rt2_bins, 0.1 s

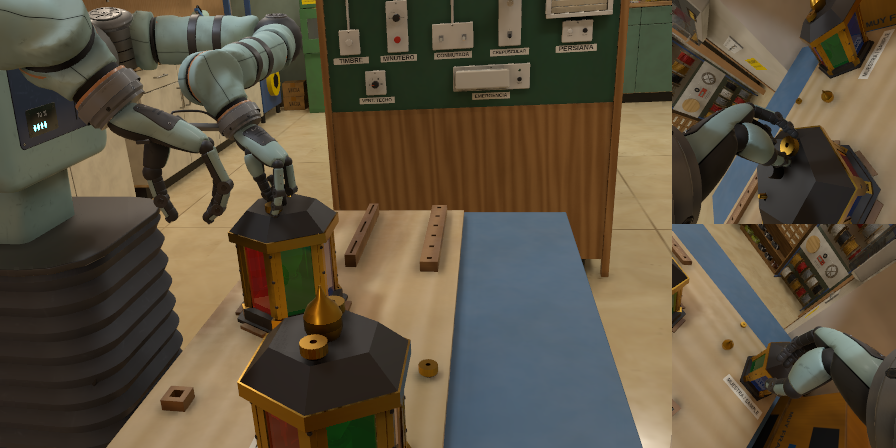R 432 -297 289, 0 0 -100, 99 16 0, 28, tips 13 19 104, 18 59 105, 3 59 105. L 425 -34 200, 0 0 -100, -94 34 0, 4, tips -2 -28 104, 26 -51 105, 6 -38 62. Base. Camera 720 -859 491, -23 91 -35, 97 21 -8

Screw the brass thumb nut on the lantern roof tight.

0 128 128 128 128 128 128 168 128 128 128 128 128 128 128 128 128 128 128 128 128 128 128 213 131 130 128 125 125 128 128 128 128 128 128 128
